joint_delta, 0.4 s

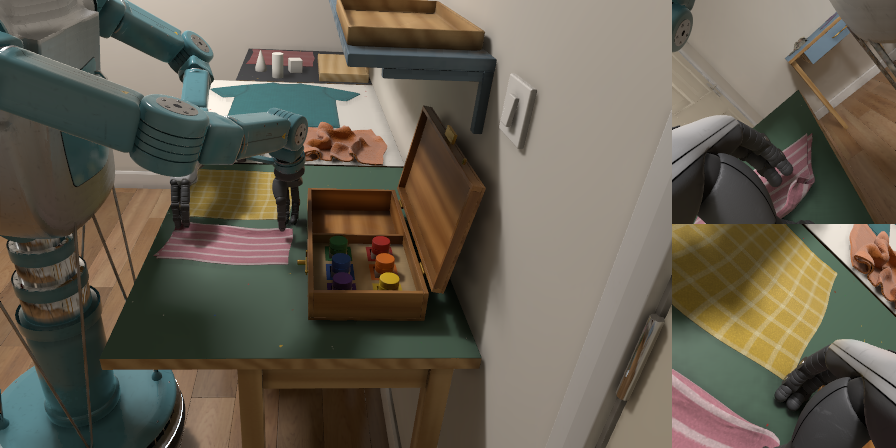R joints 79 10 -94 70 79 -58 -21, 509 -3 23, -1 -31 -95, 18 94 -31, 48, tips 15 14 124, 21 76 124, 4 78 125. L joints 60 44 -99 121 51 -21 -2, 295 3 23, -1 -31 -95, -10 94 -31, 47, tips 16 -17 124, 21 -80 126, 4 -78 125. Torso joints 290. Base. Camera 532 -979 583, 7 86 -50, 100 -6 5

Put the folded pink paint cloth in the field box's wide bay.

R523506511538501473530505t500499500i500507500m500501500 L541530501538538483503509t499506500i500500500m500499500 B500500500
